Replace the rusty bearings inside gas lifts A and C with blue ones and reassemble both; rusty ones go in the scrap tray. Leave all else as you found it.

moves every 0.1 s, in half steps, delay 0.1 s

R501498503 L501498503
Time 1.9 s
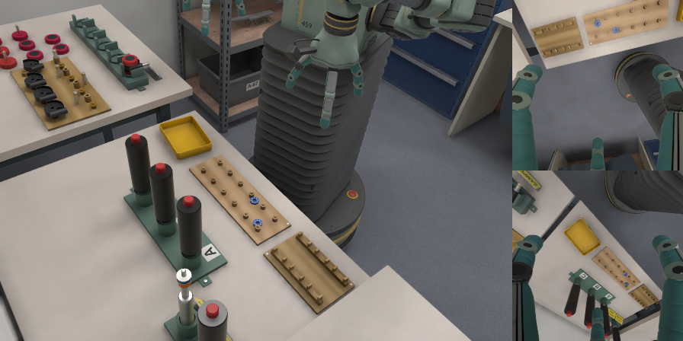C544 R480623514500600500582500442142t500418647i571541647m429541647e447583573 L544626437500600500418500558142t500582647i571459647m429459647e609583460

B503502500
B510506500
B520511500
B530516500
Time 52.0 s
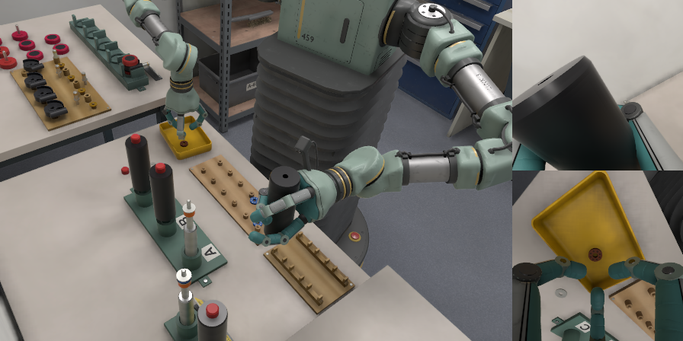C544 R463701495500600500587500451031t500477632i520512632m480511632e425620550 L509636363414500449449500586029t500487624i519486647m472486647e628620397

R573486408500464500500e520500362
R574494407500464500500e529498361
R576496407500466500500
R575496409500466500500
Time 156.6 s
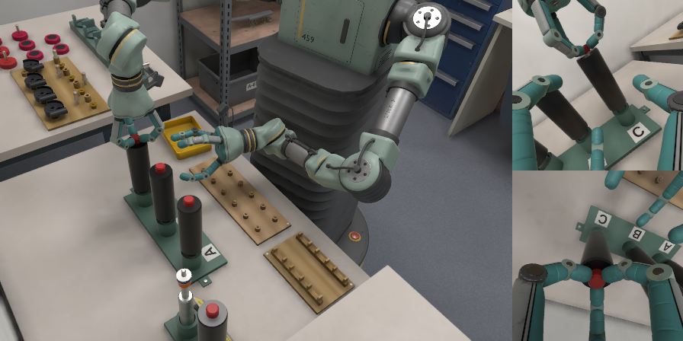C544 R444664438500600499550500414015t500484631i513507630m486507631e433603507 L468678445406500465465500594099t500557647i550471647m450471646e570662417

hold
hold
hold
L498500499
hold
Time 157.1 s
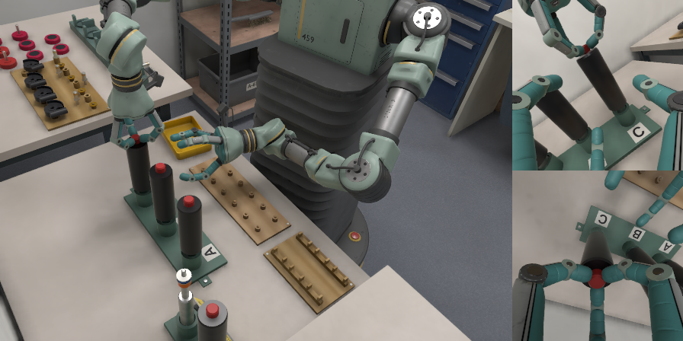C544 R444664438500600499550500414015t500484631i513507630m486507631e433603507 L467678445406500465465500594099t500557647i550471647m450471646e570662417

hold
hold
R501506503
R501494503
R501492503
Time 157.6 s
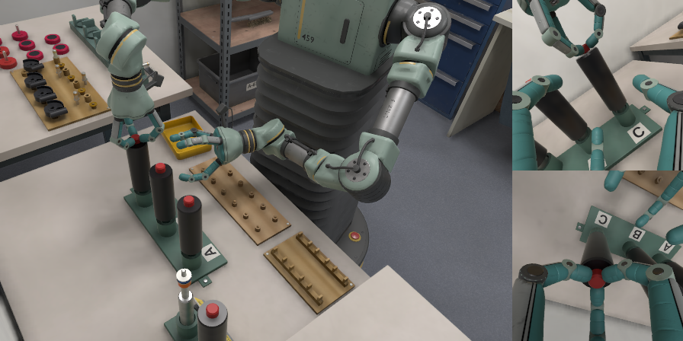C544 R444664438500600500550500414015t500484631i513507631m486507631e433603507 L467678445406500465465500594099t500557647i550471647m450471646e570662417

R504492502
Rt500514490i482490485m519489485
Rt500512492i484491488m517490488
Rt500514490i482490485m518489485 L504498502
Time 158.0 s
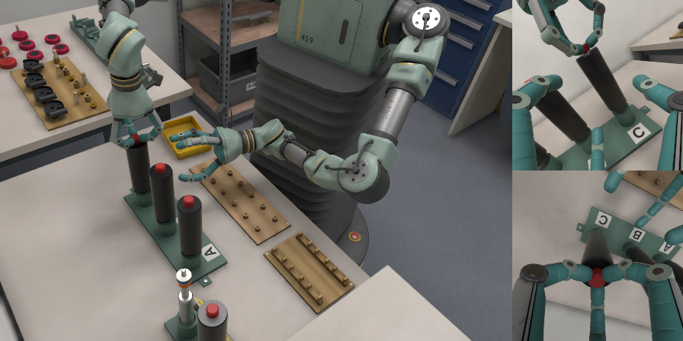C544 R444664438500600500550500414015t500484632i513507631m487508631e433603507 L467678445406500465465500594099t500557647i550471647m450471646e570662417

Rt500516488i480489482m520488482
Rt500513491i483491486m517490486
Rt500505497i494497496m506496496
Rt500499500i501500500m499500500
Rt500498500i502501500m498501500
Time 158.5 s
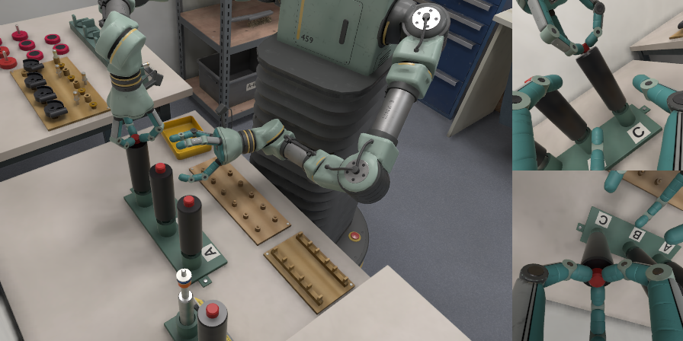C544 R444664438500600500550500414015t500484632i513507632m486508632e433603507 L467678445406500465465500594099t500557647i550471647m450471646e570662417

Rt500496500i503502500m497501500
Rt500496500i503502500m497502500
Rt500493500i506504500m494503500
hold
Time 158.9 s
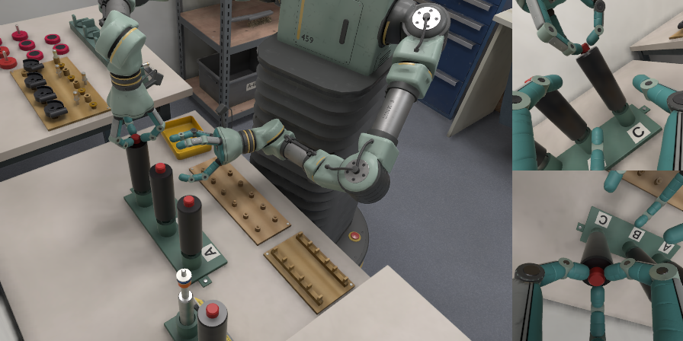C544 R444663438500600500550500414024t500479632i517509632m483510632e433603507 L467678445406500465465500594099t500557647i550471647m450471646e570662417

hold
Rt500499500i502502501
hold
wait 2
R502480501
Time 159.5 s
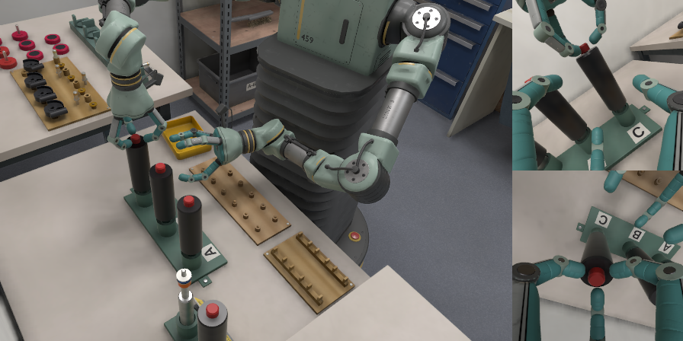C544 R444663438500600500550500414034t500475632i521513633m479512632e433603507 L467678445406500465465500594099t500557647i550471647m450471646e570662417

R503460503
R500436515
R500420529
R497410540
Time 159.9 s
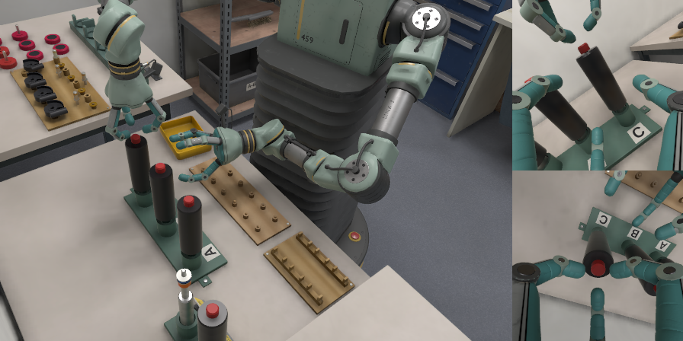C544 R443656439500600500550500414034t500475632i521513633m479512632e433599508 L467678445406500465465500594099t500557647i550471647m450471646e570662417

R498410543
R498426539
R500444529
R500468515
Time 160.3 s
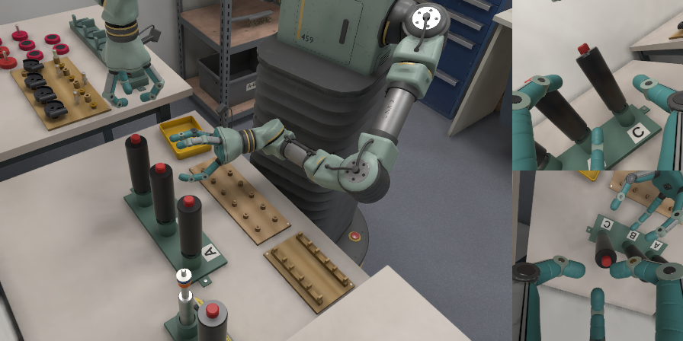C544 R443641447500600500550500414034t500475632i521513633m479512632e432589515 L467678445406500465465500594099t500557647i550471647m450471646e570662417

R502486505
hold
hold
hold
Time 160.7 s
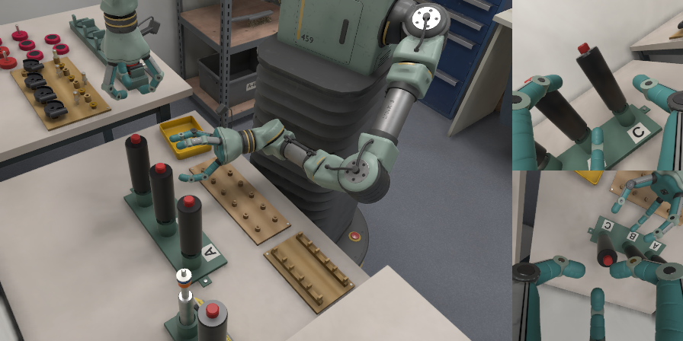C544 R442638448500600500550500414034t500475632i521513633m479512632e432587517 L467678445406500465465500594099t500557647i550471647m450471646e570662417

hold
hold
hold
hold
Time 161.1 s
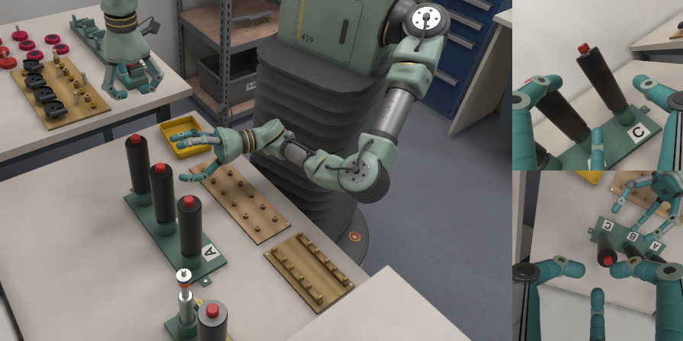C544 R442638448500600500550500414034t500475632i521513633m479512632e432587517 L467678445406500465465500594099t500557647i550471647m450471646e570662417

hold
hold
hold
hold
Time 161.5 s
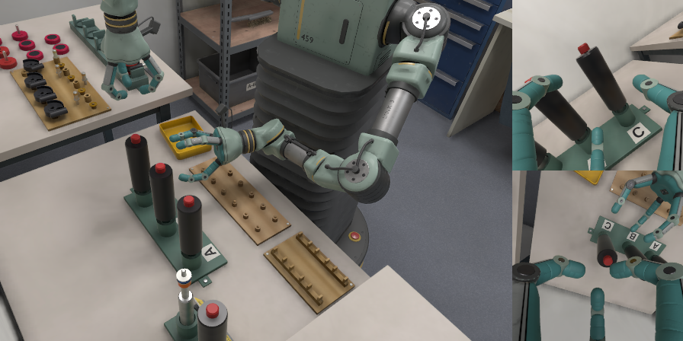C544 R442638448500600500550500414034t500475632i521513633m479512632e432587517 L467678445406500465465500594099t500557647i550471647m450471646e570662417

done
